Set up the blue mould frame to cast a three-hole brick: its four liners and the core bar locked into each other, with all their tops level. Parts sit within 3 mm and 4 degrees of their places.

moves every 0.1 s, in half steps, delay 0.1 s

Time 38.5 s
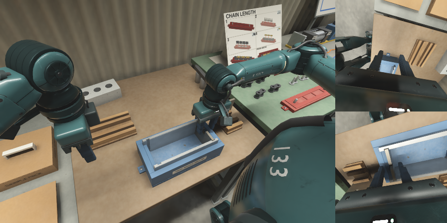C546 R536617343500600501409500458043e606564369 L457587303500600500455500589044e426549236

R533438545500554500500
R547466562498578499500
R554490572498588499500
R555504574500590500500e570496485
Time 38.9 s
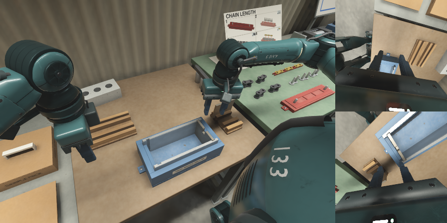C546 R544606353500600500400500502044e616558369 L457587303500600500455500589044e426549236

R553508573500590500500e562494483
R554510572500590500500
R553510569501586498500
R550510566501582498500
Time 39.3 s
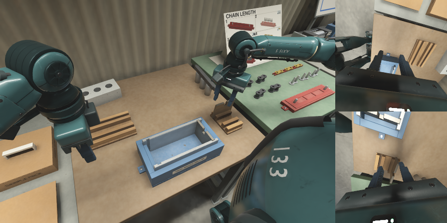C546 R555608369499600500423500563044e629557365 L457587303500600500455500589044e426549236

R540508553500564500500
R526506535500544500500
R512502518502522501500
R504500506
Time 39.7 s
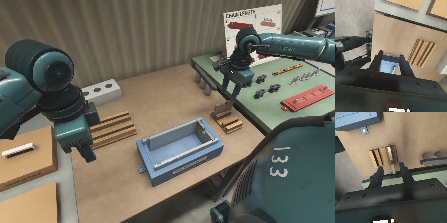C546 R562610379500600500456500590044e636558362 L457587303500600500455500589044e426549237

R500500500501500498500
hold
R500500500500500500500
hold
